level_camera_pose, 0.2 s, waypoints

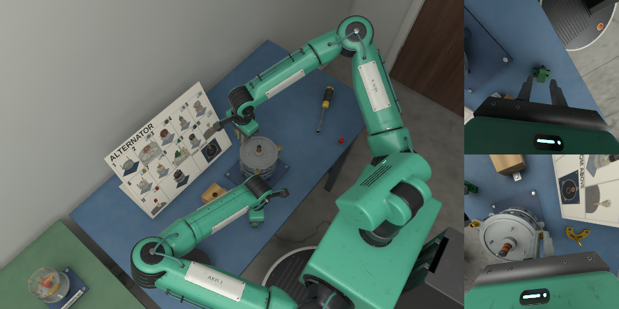R 12 1141 728, 0 100 1, -68 0 74, 9. L 51 1247 476, -1 100 -1, 4 -1 -100, 36. Camera 1306, -2 87 50, 100 2 0
R503785432500600501432500574009 L513812369499600499504499400036

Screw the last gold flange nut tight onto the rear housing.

R503785432500600501433500574024
